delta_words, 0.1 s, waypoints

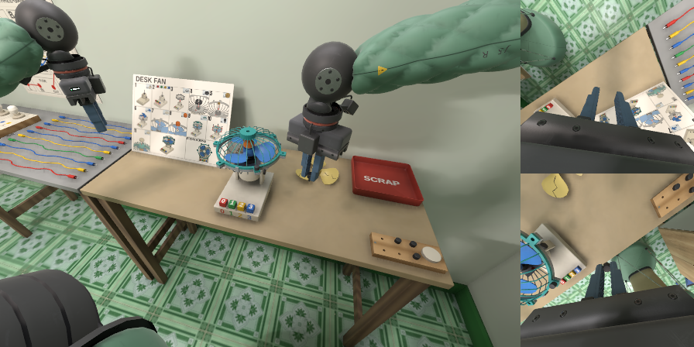R 113 308 361, 1 100 0, 76 -1 -65, 12. L -416 262 504, 0 100 0, -48 0 88, 28. Camera 508, 0 65 76, 100 0 0

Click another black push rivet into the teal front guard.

R left 55 up 19 away 20 tipaway 0 close 12 L up 1 tipaway 0
